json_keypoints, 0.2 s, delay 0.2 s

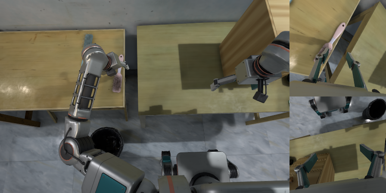R 495 2 1027, 0 0 -100, 0 100 0, 144. L 668 463 839, 24 -22 -95, 29 -91 28, 65. Camera 294 346 1649, 27 -1 -96, -3 -100 0
{"right": {"points": [494.8, 2.3, 1147.1, 494.9, -79.7, 1027.1, 495.0, 84.2, 1027.0]}, "left": {"points": [639.2, 488.9, 952.2, 680.6, 423.9, 850.9, 656.1, 501.6, 826.7]}}

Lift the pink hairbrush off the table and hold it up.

{"right": {"points": [495.0, 2.2, 1147.0, 495.0, -79.7, 1027.0, 495.1, 84.2, 1027.0]}, "left": {"points": [673.1, 483.1, 931.0, 705.6, 435.4, 817.6, 714.2, 519.9, 816.3]}}
